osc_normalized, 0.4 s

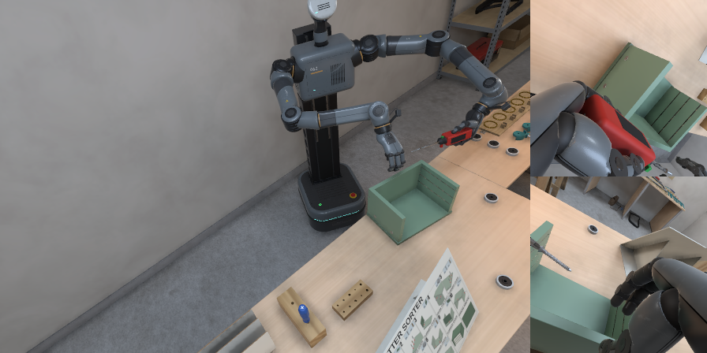R 644 87 261, -1 1 -100, 100 9 -1, 40, tips 16 18 123, 26 75 124, 6 75 125, -15 75 121. L 616 347 284, 12 -99 0, -17 -2 98, 35, tips 25 -22 123, 26 -73 125, 6 -73 124, -14 -66 121. Base. Camera 1483 -413 1187, -72 -1 -69, 18 96 -20

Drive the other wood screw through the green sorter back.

[-0.001, -0.004, 0.003, 0.000, 0.000, 0.000, 0.16, 0.000, 0.000, 0.000, 0.000, 0.000, 0.000, 0.000, 0.000, 0.000, 0.000, 0.000, 0.000, -0.001, -0.003, -0.002, 0.000, 0.000, 0.000, 0.59, 0.000, 0.000, 0.000, 0.000, 0.000, 0.000, 0.000, 0.000, 0.000, 0.000, 0.000, 0.000, 0.000, 0.000, 0.252]
